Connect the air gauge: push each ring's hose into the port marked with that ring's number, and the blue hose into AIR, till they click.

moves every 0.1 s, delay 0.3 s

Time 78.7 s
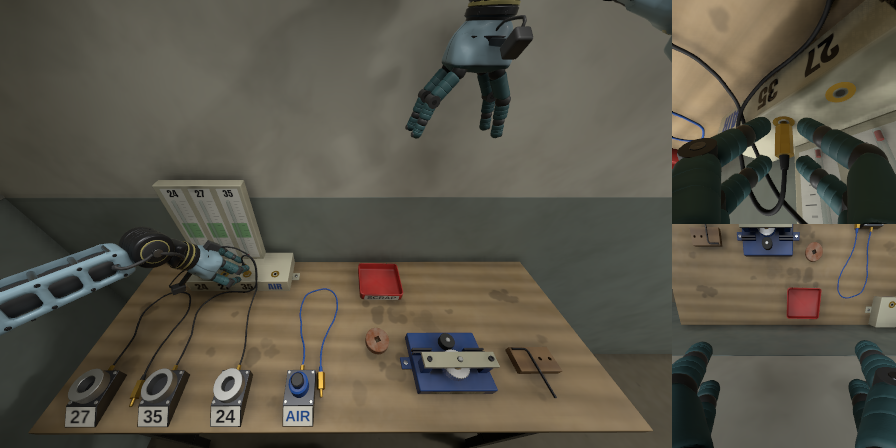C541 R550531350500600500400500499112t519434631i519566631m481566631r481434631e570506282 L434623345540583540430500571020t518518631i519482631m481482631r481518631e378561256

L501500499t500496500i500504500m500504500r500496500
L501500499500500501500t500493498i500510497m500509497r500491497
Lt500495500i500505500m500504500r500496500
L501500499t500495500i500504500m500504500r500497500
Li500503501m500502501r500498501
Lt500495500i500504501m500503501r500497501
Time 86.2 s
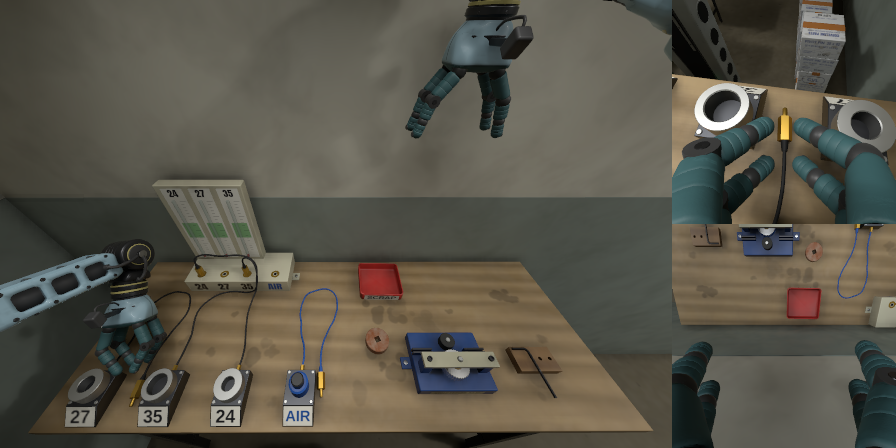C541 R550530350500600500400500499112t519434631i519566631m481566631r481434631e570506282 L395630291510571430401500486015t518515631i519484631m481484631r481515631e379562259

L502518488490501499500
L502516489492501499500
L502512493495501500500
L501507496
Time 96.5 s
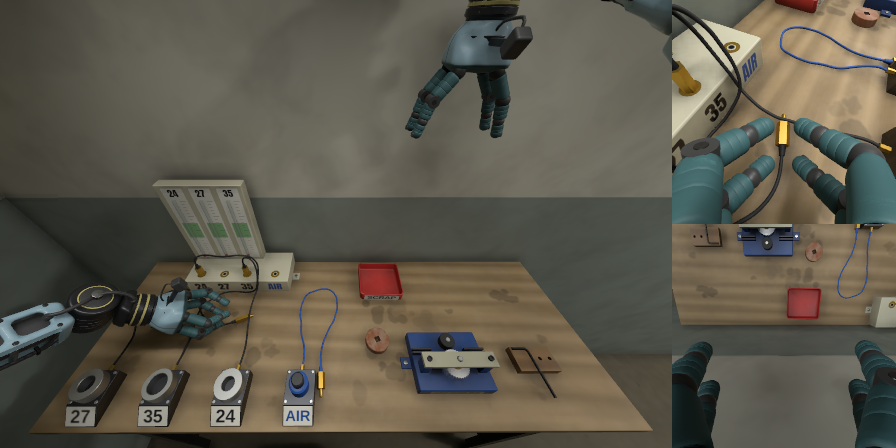C541 R550531350500600500400500499112t519434631i519566631m481566631r481434631e570506282 L431629317571565529540497408015t518515631i519484631m481484631r481515631e373557236

Le501500501
Le501500502
Le501500502
Le501500502
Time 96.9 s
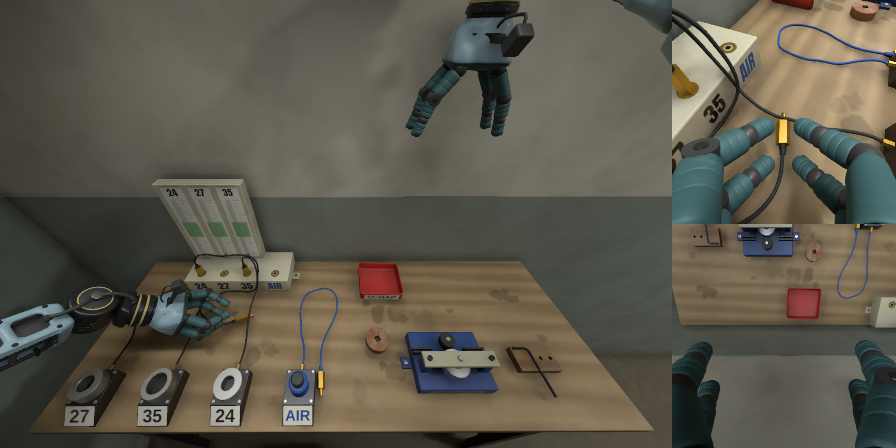C541 R550530350500600500400500499112t519434631i519566631m481566631r481434631e570506282 L431629317570565529538500407015t518515631i519484631m481484631r481515631e373558235

Le501500502
Le501501502
Le501501501
Le501501501
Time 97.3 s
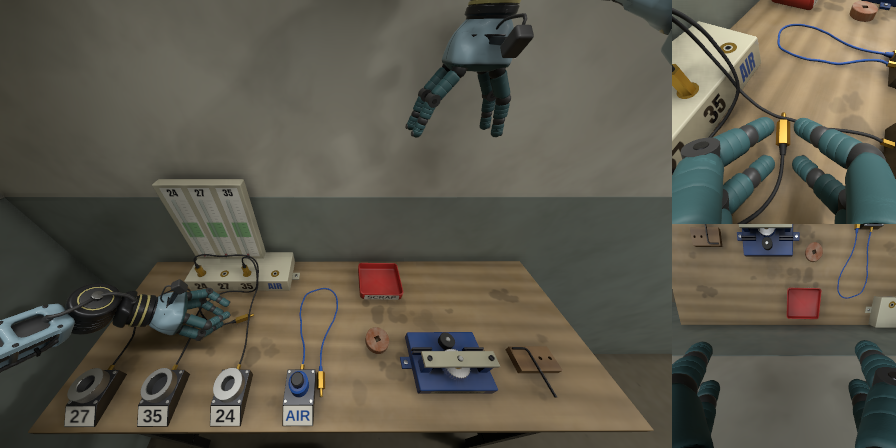C541 R550530350500600500400500499112t519434631i519566631m481566631r481434631e570506282 L431629317570565529538500407015t518515631i519484631m481484631r481515631e373558235

Le501500501
Le501500502
Le501501501
hold
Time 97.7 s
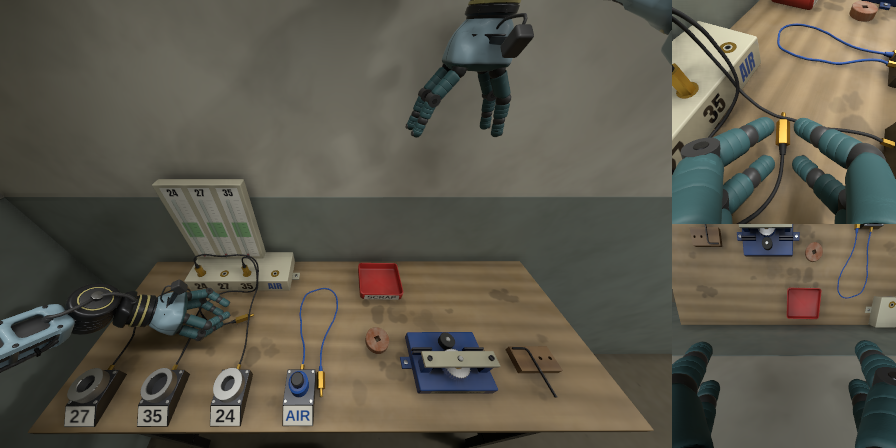C541 R550530350500600500400500499112t519434631i519566631m481566631r481434631e570506282 L431629317570565529538500407015t518515631i519484631m481484631r481515631e373558235

hold
hold
hold
hold
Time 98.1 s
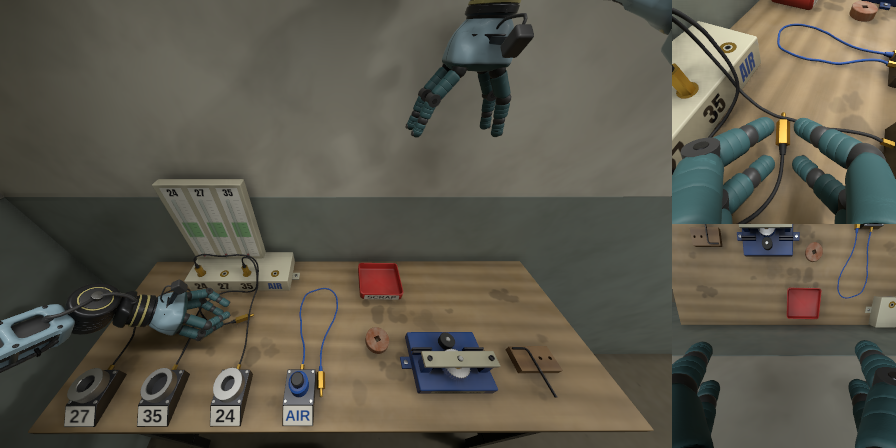C541 R550530350500600500400500499112t519434631i519566631m481566631r481434631e570506282 L431629317570565529538500407015t518515631i519484631m481484631r481515631e373558235

hold
L501499499499499500500
L501499499497497499500
L501499499494494497500
L501499499491491496500
L501499499487489494500
L502499499484486493500
L502500499481483492500
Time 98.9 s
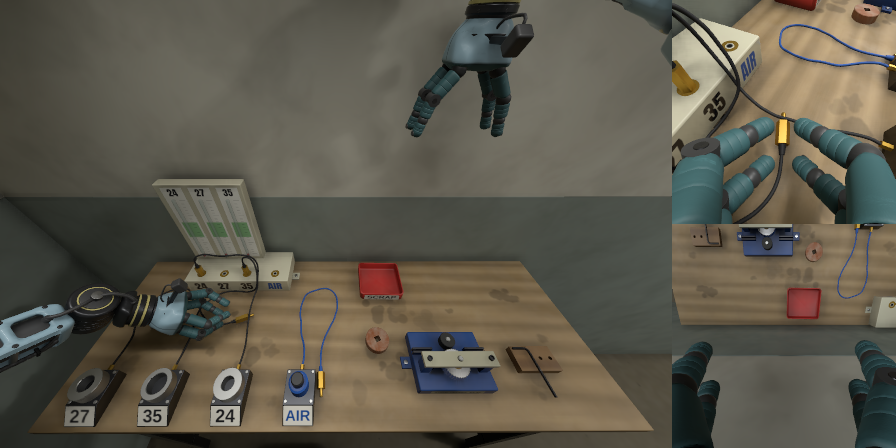C541 R550530350500600500400500499112t519434631i519566631m481566631r481434631e570506282 L431629317570565529542495409015t518515631i519484631m481484631r481515631e373558235

L502500499478479490500
L502500499474477489500
L502499499471474487500
L502499499468472486500
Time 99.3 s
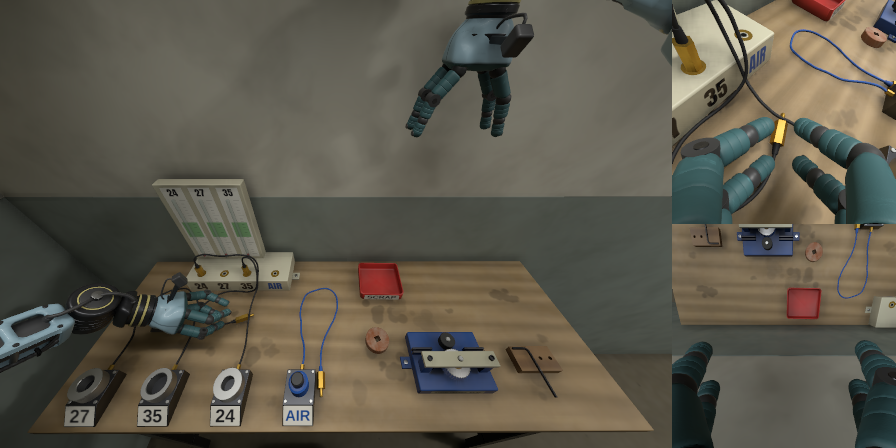C541 R550530350500600500400500499112t519434631i519566631m481566631r481434631e570506282 L431629317571564529553477419015t518515631i519484631m481484631r481515631e373558235

L502499499466470485500
L502500499463468485500
L502500499461466484500
L502500499458464482500
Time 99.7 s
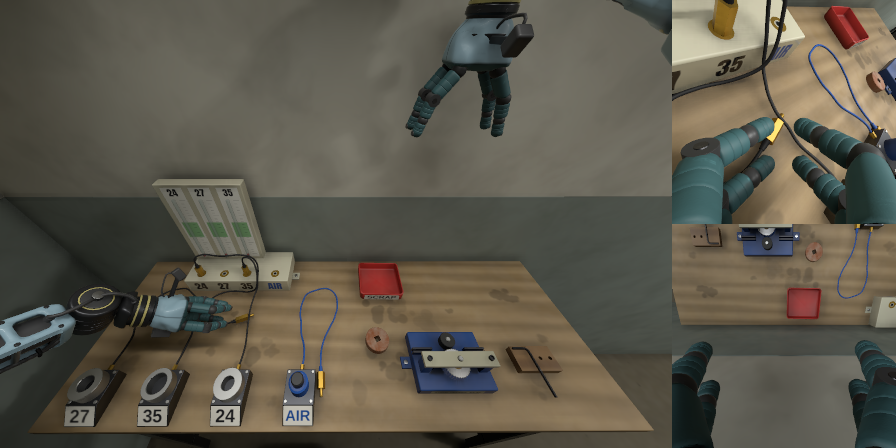C541 R550530350500600500400500499112t519434631i519566631m481566631r481434631e570506282 L432629317572563529568446450015t518515631i519484631m481484631r481515631e373558236

L502499500456462481500
L502499500454461480500
L503499500452460480500
L502500499450459480500
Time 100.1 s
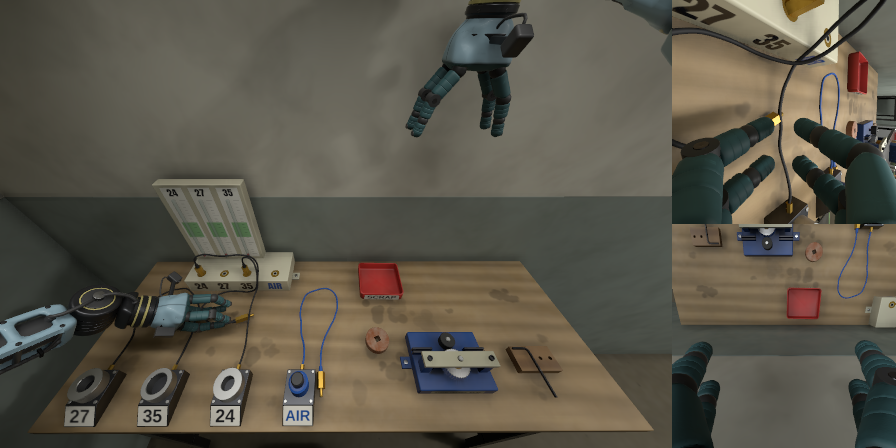C541 R550530350500600500400500499112t519434631i519566631m481566631r481434631e570506282 L432629317573562529560422517015t518515631i519484631m481484631r481515631e373558236

L502500499449458479500
L502500499448457478500
L503499500447457478500
L503499500446457478500
